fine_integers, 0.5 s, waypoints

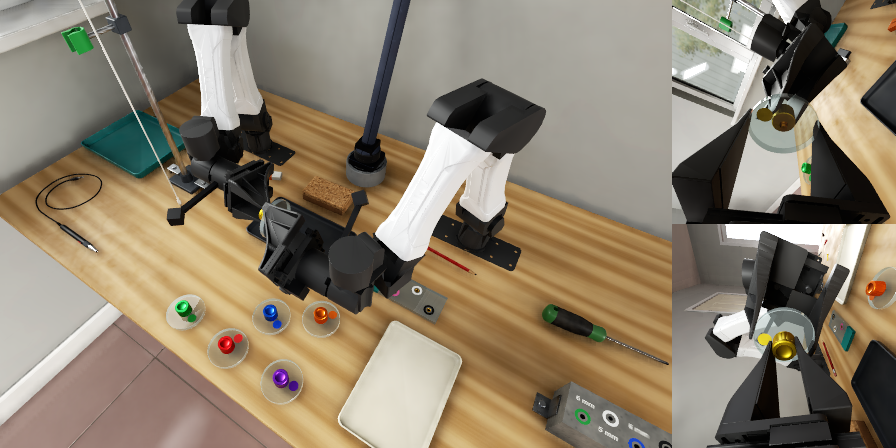R 349 -9 177, 0 100 0, 27 0 -96, 24. L 345 16 177, 0 -100 -1, -28 1 -96, 69. Camera 618 312 634, -53 -35 -77, -54 84 -1
34857,-869,17705,-15617,-2141,-2104,2408,34522,1621,17742,2983,-20833,20579,6858

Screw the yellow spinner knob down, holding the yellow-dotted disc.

35096,-771,17804,-14677,6153,6257,2078,34854,1690,17775,-10738,-25192,24944,5900
